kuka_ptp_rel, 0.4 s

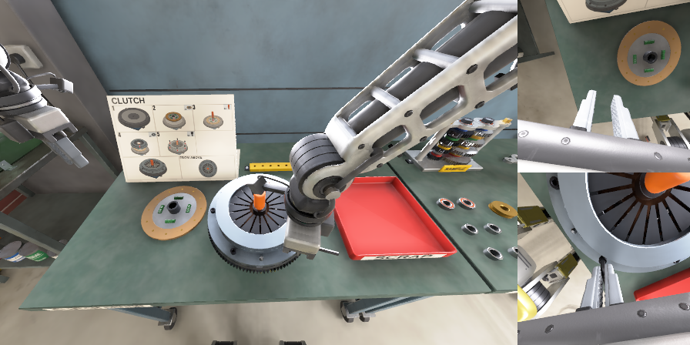R joints 135 11 -134 134 -69 40 19, 269 -72 142, 0 0 -100, 97 -25 0, 5. L joints 78 72 -62 95 -92 108 1, 419 419 233, 0 0 -100, -34 -94 0, 24. Torso joints 465. Base. Head 0 45. Camera 121 0 490, 71 0 -71, 0 -100 0

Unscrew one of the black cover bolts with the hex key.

R: PTP_REL {A1 1.80, A2 -0.20, A3 0.09, A4 0.26, A5 2.58, A6 -0.38, A7 6.93}
R: GRIP(0.4)
